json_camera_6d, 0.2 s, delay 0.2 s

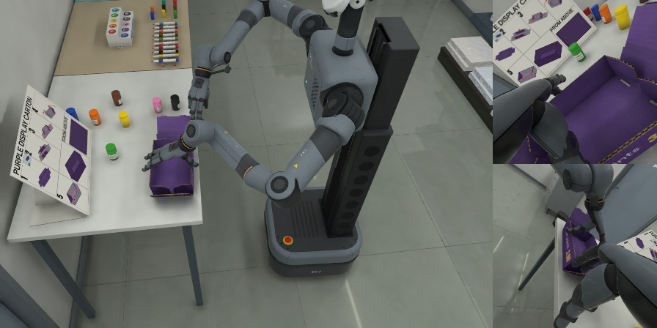R -177 -204 1608, -6 75 66, -29 62 -73, 86, tips 17 -4 123, 28 98 125, 6 99 124, -13 40 67. L -264 5 1484, -3 64 76, 100 1 3, 96, tips 13 34 110, 33 -143 96, 6 -135 116, -22 -144 97. Base. Camera 1989, 2 -65 -76
{"right": {"position": [-0.177, -0.204, 1.608], "rotation": [0.954, 0.235, -0.183, -0.292, 0.616, -0.732], "gripper": 0.086, "thumb": [0.017, -0.004, 0.123], "index": [0.028, 0.098, 0.125], "middle": [0.006, 0.099, 0.124], "ring": [-0.013, 0.040, 0.067]}, "left": {"position": [-0.264, 0.005, 1.484], "rotation": [-0.017, -0.764, 0.645, 0.999, 0.007, 0.035], "gripper": 0.096, "thumb": [0.013, 0.034, 0.110], "index": [0.033, -0.143, 0.096], "middle": [0.006, -0.135, 0.116], "ring": [-0.022, -0.144, 0.097]}, "base": [0.000, 0.000, 0.000]}

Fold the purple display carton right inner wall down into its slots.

{"right": {"position": [-0.233, -0.229, 1.651], "rotation": [0.947, 0.254, -0.198, -0.301, 0.482, -0.823], "gripper": 0.058, "thumb": [0.017, 0.006, 0.124], "index": [0.027, 0.079, 0.125], "middle": [0.006, 0.079, 0.124], "ring": [-0.013, 0.040, 0.067]}, "left": {"position": [-0.265, 0.010, 1.488], "rotation": [-0.017, -0.764, 0.645, 1.000, 0.001, 0.028], "gripper": 0.096, "thumb": [0.013, 0.027, 0.115], "index": [0.033, -0.143, 0.096], "middle": [0.006, -0.128, 0.121], "ring": [-0.021, -0.144, 0.097]}, "base": [0.000, 0.000, 0.000]}
